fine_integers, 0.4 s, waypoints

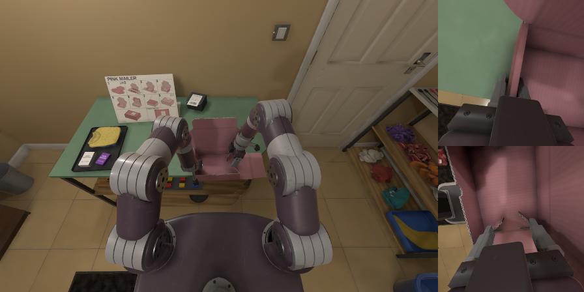R 498 -74 823, -1 23 -97, 99 10 1, 78. L 480 135 763, 43 2 -90, 5 -100 0, 24. Base. Head 0 54. Camera 35 0 1606, 57 0 -82, 0 -100 0
49763,-7391,82305,-19863,-22038,-2438,7758,47986,13488,76334,-30538,-763,-6894,2357,0,0,0,-3,9501

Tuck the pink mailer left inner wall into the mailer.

49645,-7457,81853,-19841,-22021,-2392,7772,47770,13704,74866,-30249,-813,-7378,1849,-7,7,-2,-3,9496
